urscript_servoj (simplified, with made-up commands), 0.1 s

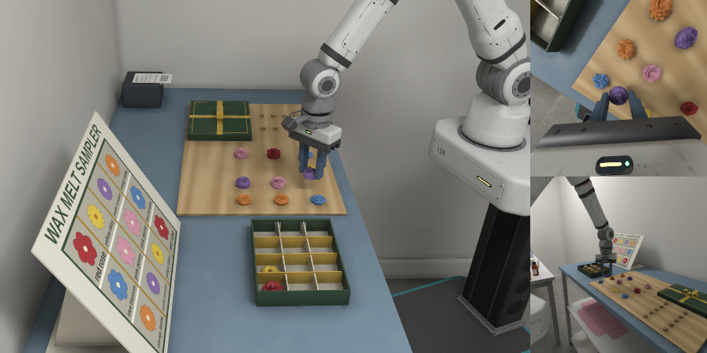R joints 6 33 114 -1 34 -31, 540 -50 70, 0 -1 -100, 43 -90 0, 35. Torso joints 534. Base. Camera 1108 925 721, -36 -78 -51, -92 40 4
servoj([0.1013, 0.5696, 1.9867, -0.0099, 0.5897, -0.5387])
rq_move(174)
set_torso([0.534])
set_base([0.000, 0.000, 0.0000])

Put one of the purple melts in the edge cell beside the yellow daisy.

servoj([0.0311, 0.6151, 1.8759, -0.0062, 0.6557, -0.4715])
rq_move(180)
